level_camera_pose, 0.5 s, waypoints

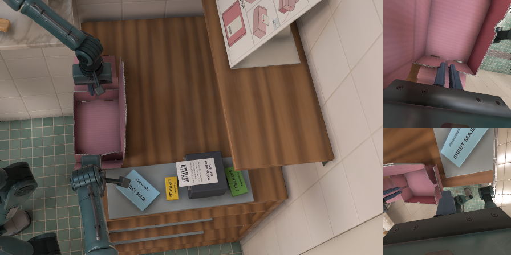R -124 1273 417, 2 92 38, 12 38 -92, 0. L -156 1326 706, 1 100 -6, -99 1 -12, 10. Base. Camera 2156, 10 91 41, 99 -11 0
R469818354502592538512538408000 L461832427501600494401501488010 B500500500

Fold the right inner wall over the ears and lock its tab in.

R469818356502592538512538408000 L460834427500600494401500488012
